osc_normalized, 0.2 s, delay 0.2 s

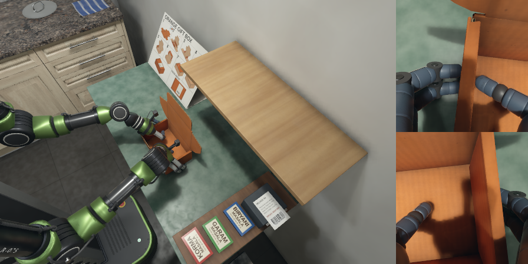R 512 -76 23, 44 -6 -89, -1 -100 6, 80, tips 0 -49 145, 12 48 147, -12 48 147. L 535 106 15, 60 8 -80, 7 -100 -5, 15, tips 0 24 128, 12 -8 131, -12 -8 131. Base. Camera 349 -474 925, 30 44 -85, 83 -55 1

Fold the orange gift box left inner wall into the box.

[0.006, -0.001, -0.003, 0.001, 0.004, 0.000, -0.36, 0.000, 0.006, 0.001, 0.000, 0.000, 0.000, 0.000, 0.000, 0.000, 0.006, -0.001, -0.003, 0.001, 0.004, 0.000, 0.80, 0.000, 0.007, -0.002, 0.000, 0.000, 0.000, 0.000, 0.000, 0.000, 0.000, 0.000, 0.000]
